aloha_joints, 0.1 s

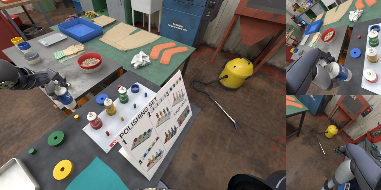R joints 110 115 -69 122 -102 99 -143, 290 -559 1262, 0 0 -100, 79 -61 0, 96, tips 15 -12 123, 21 106 124, 4 106 125, -13 107 122, -28 104 102. L joints 79 75 -75 128 61 -72 55, 478 289 1115, -1 0 -100, -100 2 1, 38, tips 14 -19 124, 24 -72 125, 7 -71 125, -10 -43 56, -22 -42 51. Torso joints 800. Base. Head -6 51. Camera 126 -7 1505, 62 -6 -78, -10 -99 0
[1.374, 1.314, -1.314, 2.239, 1.062, -1.261, 0.958, 0.39, 0.014, -0.019, 0.124, 0.024, -0.072, 0.125, 0.007, -0.071, 0.125, -0.010, -0.043, 0.056, -0.022, -0.042, 0.051, 1.911, 2.002, -1.207, 2.126, -1.784, 1.728, -2.495, 1.00, 0.015, -0.012, 0.123, 0.021, 0.106, 0.124, 0.004, 0.106, 0.125, -0.013, 0.107, 0.122, -0.028, 0.104, 0.102, 0.800, 0.000, 0.000, 0.000, -0.100, 0.898]

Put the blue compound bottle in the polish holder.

[1.430, 1.162, -1.363, 2.187, 1.038, -1.291, 0.995, 0.24, 0.016, -0.041, 0.119, 0.022, -0.061, 0.123, 0.006, -0.061, 0.122, -0.010, -0.043, 0.056, -0.021, -0.041, 0.051, 1.912, 1.999, -1.202, 2.122, -1.781, 1.733, -2.497, 1.00, 0.015, -0.012, 0.123, 0.021, 0.106, 0.124, 0.004, 0.106, 0.125, -0.013, 0.107, 0.122, -0.028, 0.104, 0.102, 0.798, 0.000, 0.000, 0.000, -0.100, 0.898]
